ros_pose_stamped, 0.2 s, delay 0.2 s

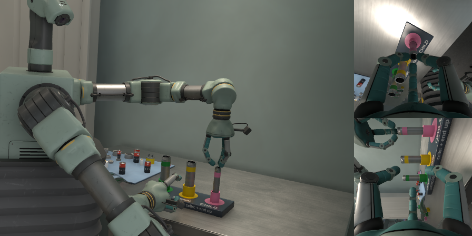R 433 30 96, 70 71 0, -36 35 -87, 61, tips 0 -39 146, 33 19 146, -33 19 146. L 607 77 166, 2 -2 -100, 19 -98 2, 18, tips 0 18 146, 14 -8 146, -14 -8 146. Base. Camera 33 -1167 520, 31 94 -16, 95 -30 8
right_pose: {position: {x: 0.4328, y: 0.0299, z: 0.0965}, orientation: {x: -0.563, y: 0.430, z: -0.091, w: 0.700}}
right_gripper: {position: 0.0615}
right_thumb: {thumb_x: 0.0000, thumb_y: -0.0392, thumb_z: 0.1462}
right_index: {index_x: 0.0334, index_y: 0.0192, index_z: 0.1464}
right_middle: {middle_x: -0.0334, middle_y: 0.0192, middle_z: 0.1464}
left_pose: {position: {x: 0.6069, y: 0.0773, z: 0.1656}, orientation: {x: 0.995, y: 0.096, z: 0.008, w: 0.011}}
left_gripper: {position: 0.0179}
left_thumb: {thumb_x: 0.0000, thumb_y: 0.0177, thumb_z: 0.1460}
left_index: {index_x: 0.0145, index_y: -0.0080, index_z: 0.1463}
left_middle: {middle_x: -0.0144, middle_y: -0.0082, middle_z: 0.1461}
base: {forward: 0.0000, left: 0.0000, turn_left: 0.000}

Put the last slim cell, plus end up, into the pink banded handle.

right_pose: {position: {x: 0.4328, y: 0.0300, z: 0.0964}, orientation: {x: -0.563, y: 0.430, z: -0.090, w: 0.700}}
right_thumb: {thumb_x: 0.0000, thumb_y: -0.0394, thumb_z: 0.1460}
right_index: {index_x: 0.0338, index_y: 0.0193, index_z: 0.1465}
right_middle: {middle_x: -0.0338, middle_y: 0.0193, middle_z: 0.1465}
left_pose: {position: {x: 0.6056, y: 0.0815, z: 0.1803}, orientation: {x: 0.995, y: 0.097, z: 0.008, w: 0.011}}
left_gripper: {position: 0.0234}
left_thumb: {thumb_x: 0.0000, thumb_y: 0.0200, thumb_z: 0.1464}
left_index: {index_x: 0.0176, index_y: -0.0094, index_z: 0.1469}
left_middle: {middle_x: -0.0174, middle_y: -0.0100, middle_z: 0.1467}
base: {forward: -0.0001, left: -0.0001, turn_left: 0.000}
